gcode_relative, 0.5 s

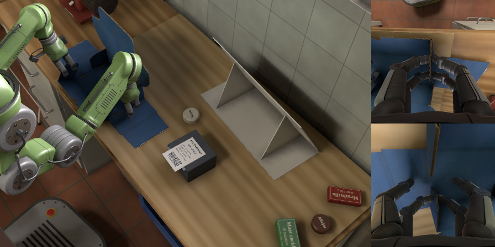R 495 -101 43, 5 23 -97, 17 96 24, 75, tips 18 -46 147, 18 46 147, -18 9 139, -18 -6 138. L 453 148 69, 13 -16 -98, 19 97 -13, 0, tips 19 3 145, 18 -11 140, -18 -9 139, -18 4 137. Base. Camera -92 -913 1298, 43 39 -82, 67 -75 0

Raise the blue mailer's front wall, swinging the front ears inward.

T1 G91 G1 X0.3 Y-0.1 Z-0.2
T2 G91 G1 X21.7 Y-3.3 Z-3.2 A0.3 B18.7 C0.0 S0.0
